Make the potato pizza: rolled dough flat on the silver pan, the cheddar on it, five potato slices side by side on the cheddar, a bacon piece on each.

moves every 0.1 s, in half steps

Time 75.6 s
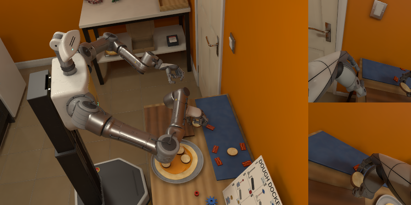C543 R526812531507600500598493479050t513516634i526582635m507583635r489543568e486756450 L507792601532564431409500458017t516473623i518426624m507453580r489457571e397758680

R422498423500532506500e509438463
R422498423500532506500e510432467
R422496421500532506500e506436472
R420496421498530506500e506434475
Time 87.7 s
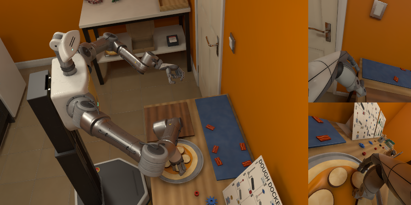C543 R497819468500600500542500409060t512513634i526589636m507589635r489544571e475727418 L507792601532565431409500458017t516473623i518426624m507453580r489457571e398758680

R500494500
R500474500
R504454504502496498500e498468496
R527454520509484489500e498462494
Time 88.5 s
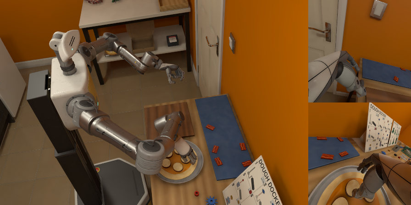C543 R513809478512598516566505425060t512513634i526589636m507589635r489544571e473719415 L507792601532565431409500458017t516473623i518426624m507453580r489457571e398758680

R590492558528450472500
R584494552526454474500
R575494545524460476500
R557496534519468481500
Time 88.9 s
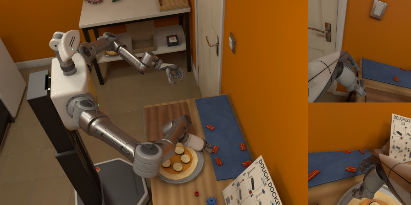C543 R531808490519591538587503450059t512513634i526589636m507589635r489544571e471720413 L507792601532565431409500458017t516473623i518426624m507453580r489457571e398758680

R538496523513478487500
R519496513507488491500
R506498504504496496500
hold
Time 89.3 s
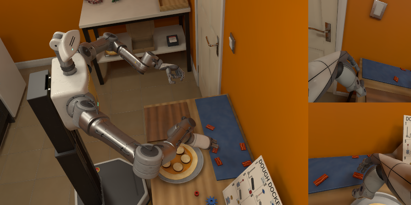C543 R536808494520587545592500460059t512513634i526589636m507589635r489544571e471721412 L507792601532565431409500458017t516473623i518426624m507453580r489457571e398758680

hold
hold
Rt500497500i499504500m500495498
Rt498491501i496511501m499480488
Rt497483500i494518500m499466470
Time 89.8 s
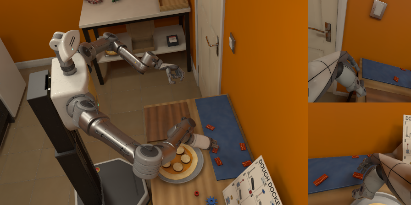C543 R536808494520587546591500460061t512509634i524594636m506580631r489544571e470721412 L507792601532565431409500458017t516473623i518426624m507453580r489457571e398758680

Rt497481499i494517499m500467458
Rt498487498i494511498m503481461
Rm501493481
Rm500498492
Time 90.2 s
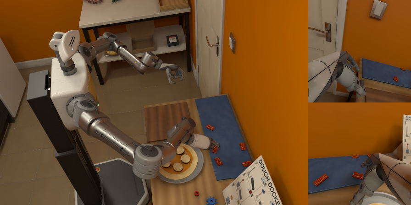C543 R536808494520587546591500460072t509490633i517611635m507547584r489544571e470721412 L507792601532565431409500458017t516473623i518426624m507453580r489457571e398758680

Rm500500496
R502498500t501503501i500498501
R518500497500500498500t501507501i500495501
R536506493500500496500t502510501i500492501
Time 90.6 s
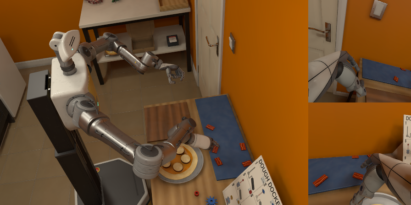C543 R538808494521587545591499460067t509494634i516608636m507547580r489544571e471722413 L507792601532565431409500458017t516473623i518426624m507453580r489457571e398758680

R543520491t502510500i500491500e517510519
R539532491t502509499i500490499
R530534494500500498500t502509500i500491500
R518530495t502510500i500491500
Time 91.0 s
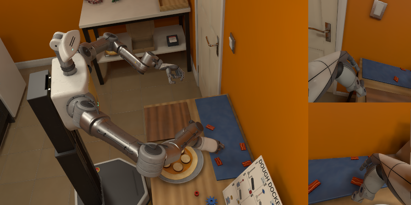C543 R546814492522586545592498460048t511507634i516595635m507547580r489544571e474725416 L507792601532565431409500458017t516473623i518426624m507453580r489457571e398758680

R506518498t502510500i500490500
Rt502510500i500490500
Rt502509500i500490500
Rt501508501i500490500
